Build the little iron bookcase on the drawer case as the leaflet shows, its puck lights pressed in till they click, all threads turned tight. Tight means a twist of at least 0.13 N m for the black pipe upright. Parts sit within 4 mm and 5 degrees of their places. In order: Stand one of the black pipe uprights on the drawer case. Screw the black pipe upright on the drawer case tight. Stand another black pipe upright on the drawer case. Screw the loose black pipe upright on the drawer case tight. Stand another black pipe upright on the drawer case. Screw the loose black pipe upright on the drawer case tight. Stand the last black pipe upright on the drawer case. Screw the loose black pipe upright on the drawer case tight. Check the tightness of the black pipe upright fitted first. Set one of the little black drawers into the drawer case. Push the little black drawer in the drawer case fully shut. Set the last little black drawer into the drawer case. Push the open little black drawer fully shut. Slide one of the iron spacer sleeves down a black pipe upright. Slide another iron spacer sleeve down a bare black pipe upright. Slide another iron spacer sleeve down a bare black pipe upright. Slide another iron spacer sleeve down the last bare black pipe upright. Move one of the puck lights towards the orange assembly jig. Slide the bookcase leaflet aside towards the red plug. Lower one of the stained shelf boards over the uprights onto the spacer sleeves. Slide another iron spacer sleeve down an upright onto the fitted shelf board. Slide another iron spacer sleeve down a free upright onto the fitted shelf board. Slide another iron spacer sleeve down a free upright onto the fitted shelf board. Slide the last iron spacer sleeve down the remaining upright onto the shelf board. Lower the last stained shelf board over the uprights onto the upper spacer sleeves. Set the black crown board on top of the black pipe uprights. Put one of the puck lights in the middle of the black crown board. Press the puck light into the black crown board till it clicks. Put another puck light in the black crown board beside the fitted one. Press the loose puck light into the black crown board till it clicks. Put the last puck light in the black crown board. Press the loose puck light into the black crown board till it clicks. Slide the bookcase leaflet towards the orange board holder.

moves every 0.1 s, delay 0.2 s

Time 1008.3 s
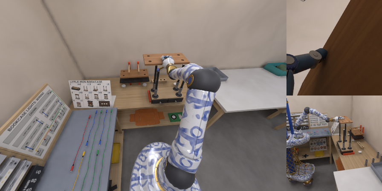C546 R549588449492501600500400501006t500481646i505505645m496505646e553550314 E494546

R530507507500499500500
R524505505
R516503503
R508501501
hold
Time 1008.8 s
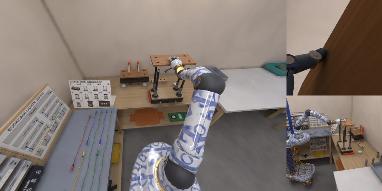C546 R565592453491501600500400501006t500481646i505505645m496505646e562556318 E494546

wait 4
R500498499
hold
hold
hold
R500506496
R500513492499501500500
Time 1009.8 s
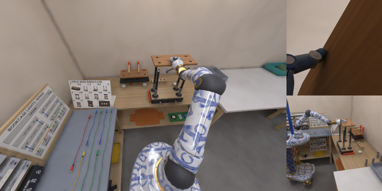C546 R568593454491501600500400501006t500481646i505505645m496505646e563557319 E494546

R500516491
R499512493
R500507496
hold
hold
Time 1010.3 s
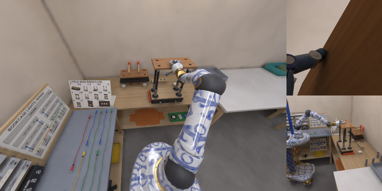C546 R568599451492502600500400502006t500481646i505505645m496505646e563557319 E494546

hold
R500502500
R499505500499499499500
R499505499
R500503499
R500503499
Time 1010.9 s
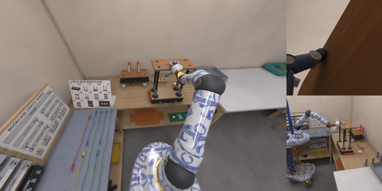C546 R568601450491502600499400502006t500481646i505505645m496505646e564558319 E494546

R500503500
R500503500
R500503499
R500504499
R500505499
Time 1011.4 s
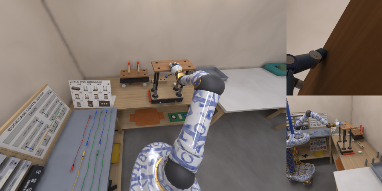C546 R568604450491503600499400503006t500481646i505505645m496505646e564559320 E494546

R500503499
hold
hold
R500511500
R500525499
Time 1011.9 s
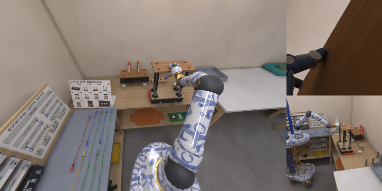C546 R568606450491503600499400503006t500481646i505505644m496505646e564560321 E494546

R500533499
R500534499
R500535499
R500536499
R500536499
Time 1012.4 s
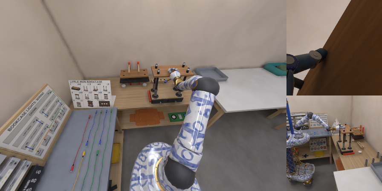C546 R568619450491503600499400502006t500481646i505505644m496505646e566566325 E494546

R500535499
R500535499
R499535499
R499536499
R500535499
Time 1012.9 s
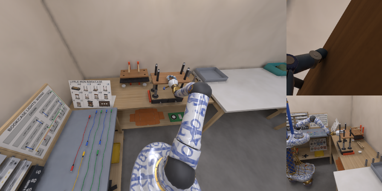C546 R568639451491502600499400502006t500481646i505505644m496505646e568578333 E494546

R501531499
R500527499
R500519499
R500513499
R500506499
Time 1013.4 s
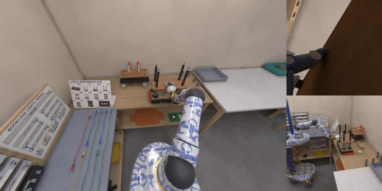C546 R568658451491503600499400502006t500481646i505505644m496505646e569592338 E494546

hold
hold
R500501498t500518491i481487485m520486484
R500499498500500500500t500499500i500499500m500499500
Ri501500500m499500500
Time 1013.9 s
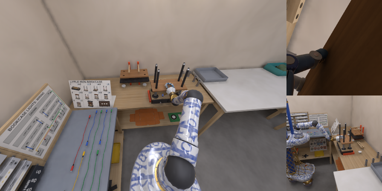C546 R568660451491502600499400502006t500481646i505506645m496506646e570595339 E494546

Rt500499500i501501500m499500500
Rt500499499i501501499m499501499
Rt500499499i501501499m499501499
Rt500492499i511505500m489505499
R500500498t500487500i517507501m482508500
R501499492t500490501
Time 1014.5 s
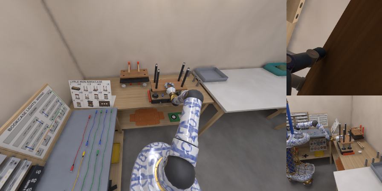C546 R568660450491502600499400502014t500477646i508508645m492508646e570595339 E494546

R502499484t500496501
R503499471t500501500i505502501
R503499462t500504500m498500500
R504500458
R505500458e514487487
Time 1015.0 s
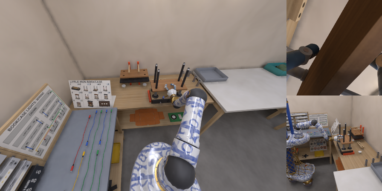C546 R569660441491502600499400502045t500467647i525515646m475515646e571591336 E494546

R509501458500500503500
R515502461499500507500
R523505470497500511500
R530506480497500515500
R533507486496501517500
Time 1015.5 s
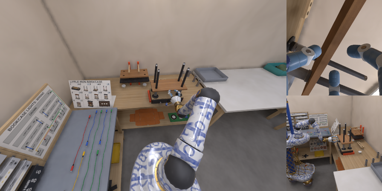C546 R574661419492504600506400504044t500470647i526515647m474515646e579583329 E494546

R532508488496501518500
R531509488496501518500
R531511489495502517500
R530513490495502517500
R529514490496502517500
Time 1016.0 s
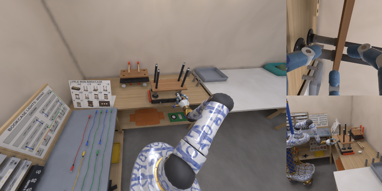C546 R591666411492508599537408511044t500470647i526515647m474515646e590584321 E494546

R528516490496502517500
R526517490496503517500
R525518490495503517500
R526518491495503517500
R525518493496503516500
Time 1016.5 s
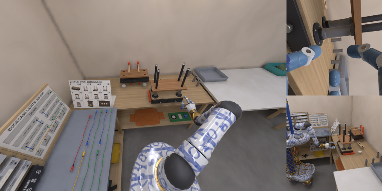C546 R607675406493514599566426515044t500470647i526515647m474515646e599591315 E494546

R524516494496504516500
R524515495495504517500
R523513496496504517500
R523511498496504517500
R522509499496504517500
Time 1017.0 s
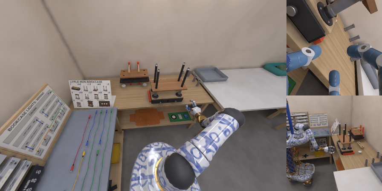C546 R620684402493520598586452516044t500470647i526515647m474515646e605598310 E494546

R521508500495505516500
R521508501495505516500
R521507502496505517500
R520506501496505516500
R516505501497504512500
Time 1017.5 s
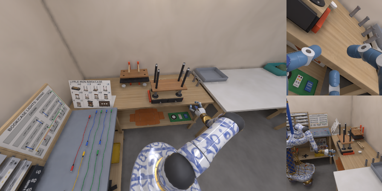C546 R632689402494525597598483511044t500470647i526515647m474515646e607604308 E494546

R511503501498503508500
R505502500499502504500
hold
hold
hold
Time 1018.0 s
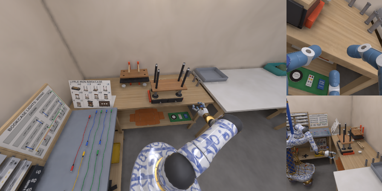C546 R639691403494528596600500506044t500470647i526515647m474515646e608608308 E494546

B501499500
B505496500
B511491500
B517487500
B523482499
B528478499
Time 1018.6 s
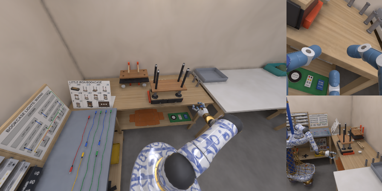C546 R639691403495528596600500506044t500470647i526515647m474515646e608608308 E494546

B533474500
B537472499
B540469499
B543466499
B544465499
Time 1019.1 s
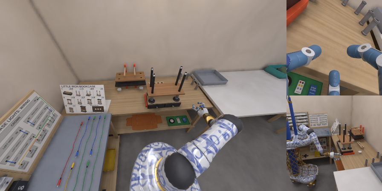C546 R638691403495528596600500506044t500470647i526515647m474515646e608608308 E494546

B547464499
B547464499
B547463499
R501500500 B545464500
B543466500
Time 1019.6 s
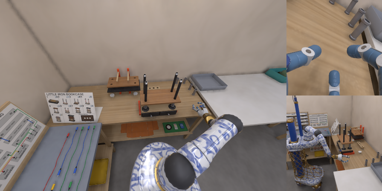C546 R639691403495528596600500506044t500470647i526515647m474515646e608608308 E494546

B540469499
B537471499
B534474499
B528478499
B523482500
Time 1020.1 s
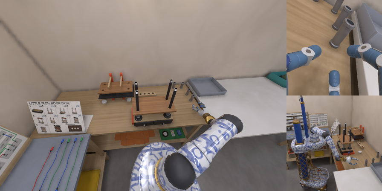C546 R639691403495528596600500506044t500470647i526515647m474515646e608608308 E494546

B518486500
B513490500
B507495500
hold
hold
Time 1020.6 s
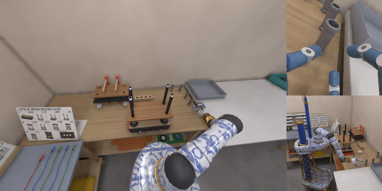C546 R639691402495528596600500506044t500470647i526515647m474515646e608608307 E494546

hold
hold
hold
Rt500485500i489494500m511494500
Rt500474500i491495502m509495502
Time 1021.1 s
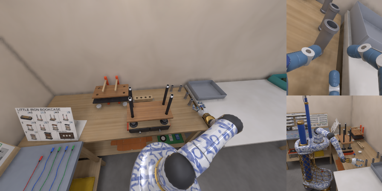C546 R639691403495528596600500506044t500470647i526515647m474515646e608608308 E494546

Ri491495502m509495502
Ri490494500m510494500
Ri489494498m511494498
hold
Ri495497499
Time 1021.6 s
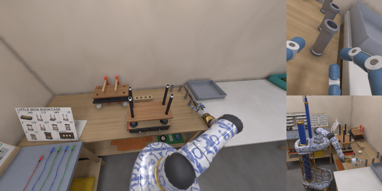C546 R639691403495528596600500506042t500445647i514508648m487508648e608608308 E494546

hold
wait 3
R500500501
hold
hold
R500500500
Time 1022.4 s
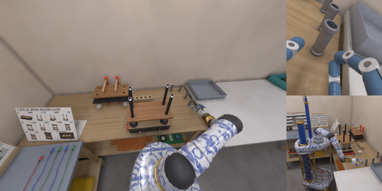C546 R639691403495528596600500506033t500444647i507504647m493505646e608608308 E494546

hold
R500500501
R500501504
R499502508
R499505514500499500500
R499508519
R500509522
R500509522
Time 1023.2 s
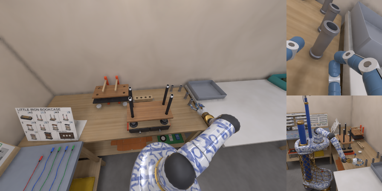C546 R638692407494528596600500506033t500444647i507504647m493505646e607612310 E494546

R498508519
R496506516
R495504511
R496502505
hold
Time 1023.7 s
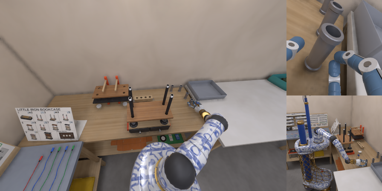C546 R638697417493528596600500507033t500444647i507504647m493504646e603621315 E494546

hold
R500500500
hold
Rt500504500i496498499m502499500
Rt500506500m504498500
hold
Rt500505500
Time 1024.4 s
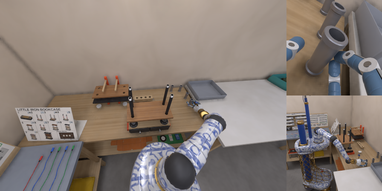C546 R637697419494528596600500507032t500445647i507504647m493504647e602622316 E494546

Rt500505500
Rt500505500i497499499m503499499
Rt500505500
Rt500505500
Rt500505500
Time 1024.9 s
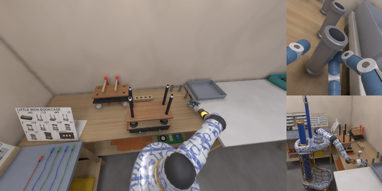C546 R637697419494528596600500506025t500453647i507503648m494503648e602622316 E494546

Rt500505500
Rt500505500
Rt500505500
Rt500505500
Rt500505499i491495495m509495495
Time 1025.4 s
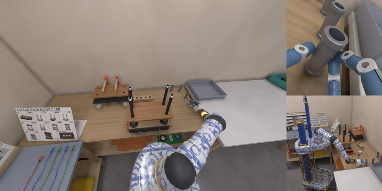C546 R637697419494528596600500507020t500461647i507503648m494503648e602622316 E494546

Rt500511496i484491489m516491489
Rt500516495i478488484m521488484
hold
Rm521489485
hold
hold
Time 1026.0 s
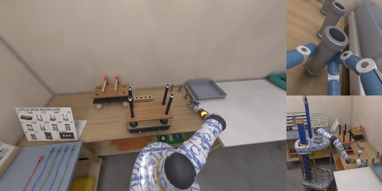C546 R637697419494528596600500507016t500464646i505502647m495501647e602622316 E494546

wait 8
R500499500500500501500
hold
hold
hold
hold
R500493500
R499485500
R498473499500499500500
